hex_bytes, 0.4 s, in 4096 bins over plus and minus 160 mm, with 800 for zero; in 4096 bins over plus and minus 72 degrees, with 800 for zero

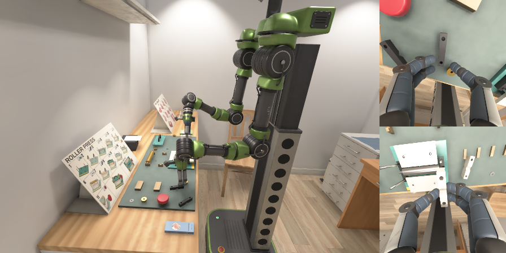R 0 498 1086, 0 100 0, 4 0 100, 9, tips 0 -13 145, 12 13 146, -12 13 146. L -25 603 769, 0 100 0, -24 0 97, 28, tips 0 23 146, 12 -22 147, -12 -22 147. Base. Camera 1510, 1 37 93, 100 -3 0

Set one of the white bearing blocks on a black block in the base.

87280682C7F27FE800FFF800800800800800800800800800800800800800800800C72800800800800800800800800800800800800
